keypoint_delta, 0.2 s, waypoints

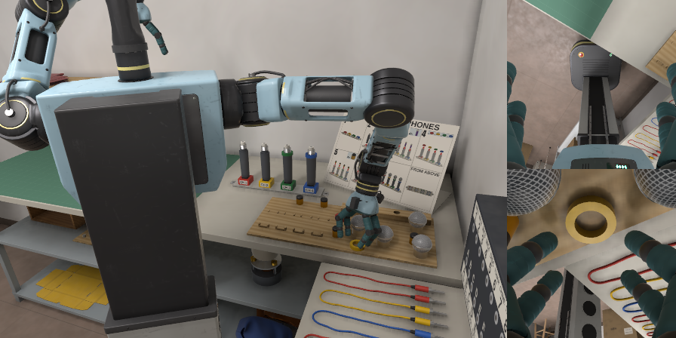R 248 613 871, -23 96 -18, 63 0 -78, 51, tips 18 -34 131, 19 33 131, -19 34 131, -19 -33 131. L -342 103 1157, 0 100 0, 99 0 14, 112, tips 19 66 131, 19 -66 131, -19 -66 131, -19 66 131. Base. Camera 1441, -3 40 91, 100 6 0

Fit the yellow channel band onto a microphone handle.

R500518501503500496498499503t500499500i500500500m500500500r500501500 L500500500501500501501500501 B500500500
